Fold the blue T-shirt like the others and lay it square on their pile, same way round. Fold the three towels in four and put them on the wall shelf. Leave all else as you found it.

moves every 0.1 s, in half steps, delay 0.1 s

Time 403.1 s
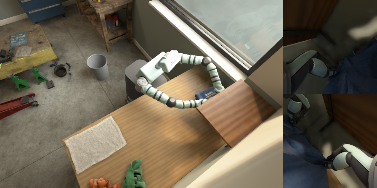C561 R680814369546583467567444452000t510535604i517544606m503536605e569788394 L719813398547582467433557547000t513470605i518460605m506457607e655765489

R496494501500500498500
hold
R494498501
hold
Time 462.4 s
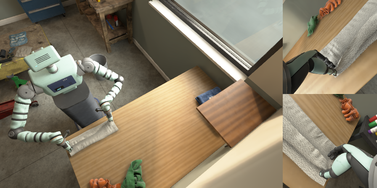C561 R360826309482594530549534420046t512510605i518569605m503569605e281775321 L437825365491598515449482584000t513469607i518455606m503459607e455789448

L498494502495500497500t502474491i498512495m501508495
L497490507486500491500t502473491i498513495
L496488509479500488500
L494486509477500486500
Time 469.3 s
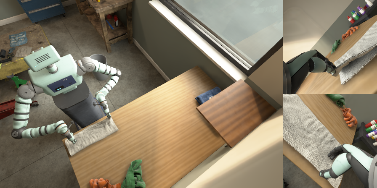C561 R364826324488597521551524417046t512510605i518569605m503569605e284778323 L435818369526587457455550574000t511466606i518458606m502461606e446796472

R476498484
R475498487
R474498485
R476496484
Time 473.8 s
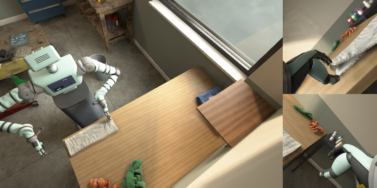C561 R326799294513597479551475418046t512510605i518569605m503569605e239742337 L431822372527586457455551574043t513487604i517433605m504431605e443797476

R451484471493502497500 L494464489511512506500i500503501m500503501
R449486470493502497500 L491460486514516507500i500501500
R446488468493500495500 L493458485514516507500i500499500m500501500
R447486470493500495500 L493458485514514507500e537470464
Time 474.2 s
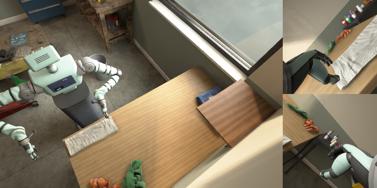C561 R315796287516595474550469419046t512510605i518569605m503569605e236729343 L429814370519591463460541582039t513487604i517436605m504434606e448794471

R454488477493500497500 L493462487512512508500
R475492489 L495478495507508505500
hold
R498496502
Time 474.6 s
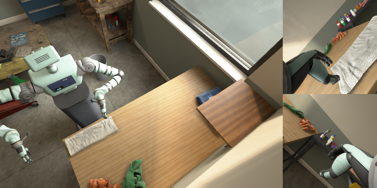C561 R308794282518594471549466420046t512510605i518569605m503569605e238718346 L428809368512594469466534588040t513487604i517435606m504434606e454789464

R498496502
L498498498500504500500t500504501i500496500m500496500
L490498484504516499500t500509501i500490500m500491500
L482500473506528501500t500512500i500487500m500488500
L479500468509534502500
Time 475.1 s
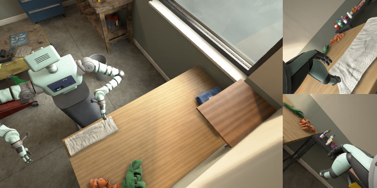C561 R308794282518594471549466420046t512510605i518569605m503569605e238718346 L426809365510595470473532591051t513492605i517428606m504429606e455787463

L481498467508534500500
L481498469508534500500
L479498470509534502500
L479498470509534502500
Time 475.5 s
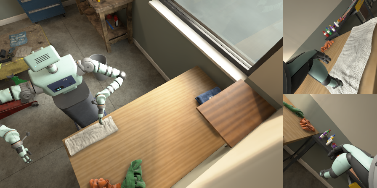C561 R308794282518594471549466420046t512510605i518569605m503569605e238718346 L422809358503597475498525597065t513499604i517421606m504422606e460781455

L481498469506534501500
L481498467506534501500
L479500470508532500500
L479502470508532500500
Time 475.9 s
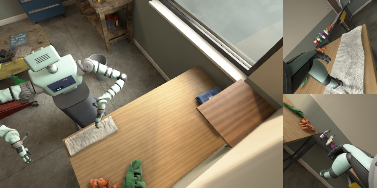C561 R308794282518594471549466420046t512510605i518569605m503569605e238718346 L417810351497598481523519595065t513500604i517421606m504422606e463775445

L479504470508534498500
L478506472505534497500
L476510474505532495500
L476512474507532494500
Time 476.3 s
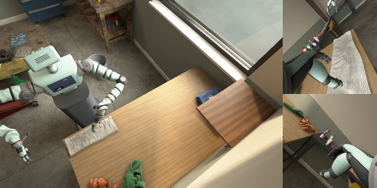C561 R308794282518594471549466420046t512510605i518569605m503569605e238718346 L412812344495599488546513588065t513500604i517421606m504422606e462770434

L476512474507534494500
L476510474507534494500
L478510474507532494500
L478512474505532495500
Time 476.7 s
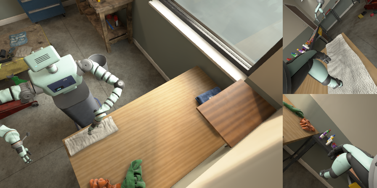C561 R308794282518594471549466420046t512510605i518569605m503569605e238718346 L407815338497600495568506573065t513500604i517421606m504422606e459769422

L477512476505532495500
L479510478505530497500
L482514481505526497500
L490518492502514498500
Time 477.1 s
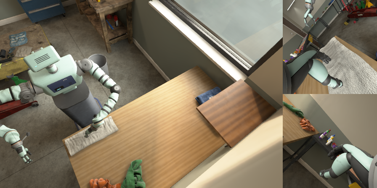C561 R308794282518594471549466420046t512510605i518569605m503569605e238718346 L402819332499600500583501555065t513500604i517421606m504422606e452769411

L498520500
L501522504
L501522504
L500522502
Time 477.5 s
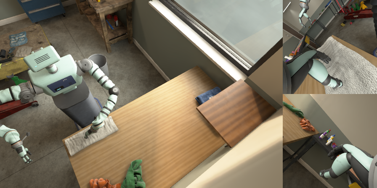C561 R308794282518594471549466420046t512510605i518569605m503569605e238718346 L401824331500600500585500552065t513500604i517421606m504422606e449772409

L500520502
L500510502
hold
hold
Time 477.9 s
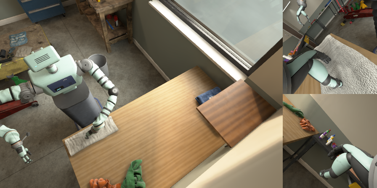C561 R308794282518594471549466420046t512510605i518569605m503569605e238718346 L401828331500600500585500552065t513500604i517421606m504422606e448774409

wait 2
L500502502
L500506502498500502500
L498506502
L499506504498500502500
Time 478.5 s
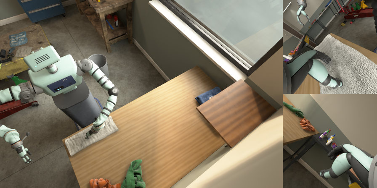C561 R308794282518594471549466420046t512510605i518569605m503569605e238718346 L401829331499600500585501552065t513500604i517421606m504422606e447775409

L501504504498500502500
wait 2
Lt500496500i500502499m500502499
Lt500494500i500504500m500505500
Li500505500
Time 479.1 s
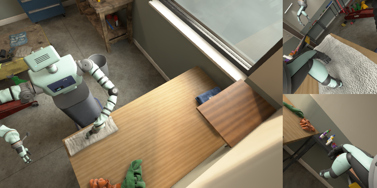C561 R308794282518594471549466420046t512510605i518569605m503569605e238718346 L401830331498600499585503552065t513500604i517422605m504422605e447776410

Lt500494500i500506500m500505500
Lt500494500m500505500
Lt500494500i500505500m500505500
Lt500494500i500506500m500505500
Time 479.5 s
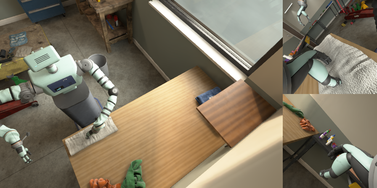C561 R308794282518594471549466420046t512510605i518569605m503569605e238718346 L401830331498600499585502552055t513495604i517427605m504427605e447776410

Lt500495500m500505500
Lt500495500i500505500m500505500
Lt500495500i500505500m500505500
Li500505500m500505500
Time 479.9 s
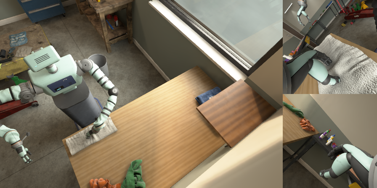C561 R308794282518594471549466420046t512510605i518569605m503569605e238718346 L401830331498600499585503552045t513490604i517432605m504432605e447776410

Lt500495500i500505500m500505500
Li500505500m500505500
Lt500496500i500505500m500505500
Lt500496500i500505500m500505500
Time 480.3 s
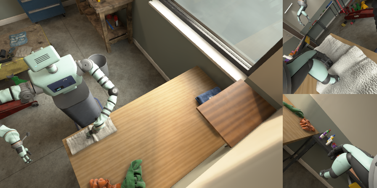C561 R308794282518594471549466420046t512510605i518569605m503569605e238718346 L401830331498600499585503552037t513487604i517437605m504438605e447776410

Lt500496500i500505500m500505500
Lt500495500i500505500m500505500
Lt500495500i500505500m500505500
Lt500495500i500505500m500505500
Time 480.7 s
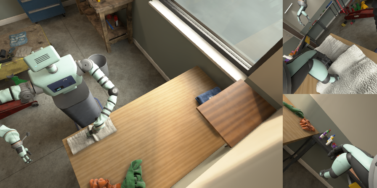C561 R308794282518594471549466420046t512510605i518569605m503569605e238718346 L401830331498600499585503552029t512484604i517442605m504443605e447776410

Lt500495500i500506500m500506500
Lt500494500i500506500m500506500
Lt500494500i500506500m500506500
Lt500493500i500507500m500506500
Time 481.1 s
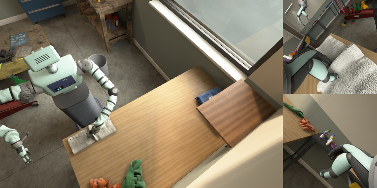C561 R308794282518594471549466420046t512510605i518569605m503569605e238718346 L401830331498600499585503552020t512481605i517448606m504448606e447776410

Lt500493499i500507499m500506499
Lt500492499i500508499m500507499
Lt500496499i500508499m500507499
Li500508498m500507499
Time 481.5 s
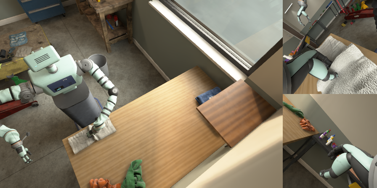C561 R308794282518594471549466420046t512510605i518569605m503569605e238718346 L401829331498600499585503552012t512478605i517453606m504453606e447776410

Li500503499m500505499
Lt502484496i499509497m500505497
Lt503473492i499513494m500508495
Lt504466487i498518491m501510494
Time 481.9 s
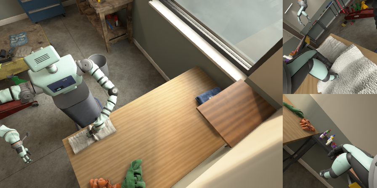C561 R308794282518594471549466420046t512510605i518569605m503569605e238718346 L401829331498600499585503552010t512480605i518458605m504457606e447776410

hold
hold
hold
Li498519490
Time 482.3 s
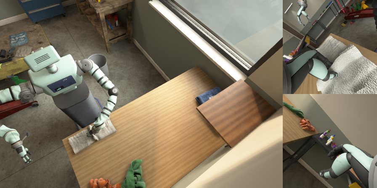C561 R308794282518594471549466420046t512510605i518569605m503569605e238718346 L401830331498600499585502553006t512477605i518458606m507457605e447776410

hold
hold
Lt504469487
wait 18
L498486502
L498474502
L501468504
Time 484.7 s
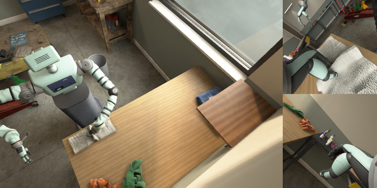C561 R308794282518594471549466420046t512510605i518569605m503569605e238718346 L401828331498600499585502552006t512476605i518458606m507457606e447776410

L501466504
L500464502
L500464502
L500466502
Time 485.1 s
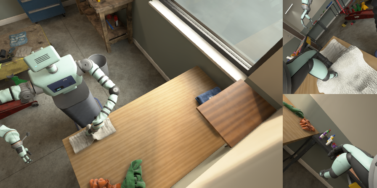C561 R308794282518594471549466420046t512510605i518569605m503569605e238718346 L401821331498600499585502552006t512476605i518458606m507457606e449772409

L500468502
L500480502
hold
hold
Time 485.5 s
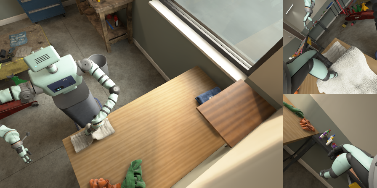C561 R308794282518594471549466420046t512510605i518569605m503569605e238718346 L401816331498600499585502552006t512476605i518458605m507457606e451769409

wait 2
L499476504e505482497
L501454504498500502500
L500446502
L500448502
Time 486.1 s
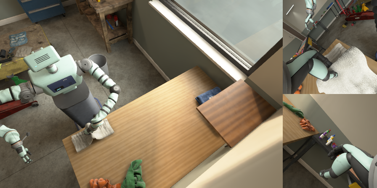C561 R308794282518594471549466420046t512510605i518569605m503569605e238718346 L401812331497600499585503552006t512476605i518458605m507457606e452766409

L500448502
L500448502498500502500
L501448504
L501448504498500502500
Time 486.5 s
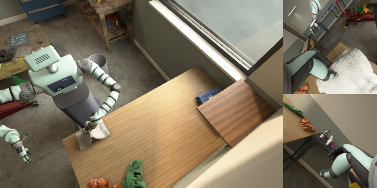C561 R308794282518594471549466420046t512510605i518569605m503569605e238718346 L401801331496600498585504552006t512476605i518458606m507457606e454760408

L500448502498498502500
L500448502499498504500
L503450504497496505500
L503448504497496505500
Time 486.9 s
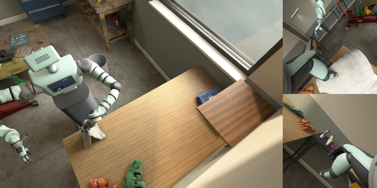C561 R308794282518594471549466420046t512510605i518569605m503569605e238718346 L401791331495600497585506553006t512476605i518458606m507457606e455754408

L502448502497496505500
L502448502497494505500m497510494
L503448504496496503500
L503450504496496503500
